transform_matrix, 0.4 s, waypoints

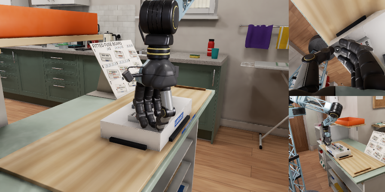R 506 -47 96, 0 0 -100, 43 -90 0, 18, tips 0 -20 175, 30 14 176, 0 22 178, -30 14 176. Camera 584 564 352, -7 -96 -29, -100 7 2
matrix: 0.904 0.427 0.001 0.506 0.427 -0.904 -0.004 -0.047 -0.001 0.004 -1.000 0.096; gripper: 0.018; thumb: 0.000 -0.020 0.175; index: 0.030 0.014 0.176; middle: 0.000 0.022 0.178; ring: -0.030 0.014 0.176

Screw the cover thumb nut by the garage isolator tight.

matrix: 0.995 -0.096 0.001 0.507 -0.096 -0.995 -0.008 -0.049 0.002 0.007 -1.000 0.094; gripper: 0.003; thumb: 0.000 -0.012 0.172; middle: 0.000 0.010 0.175; ring: -0.030 0.014 0.177
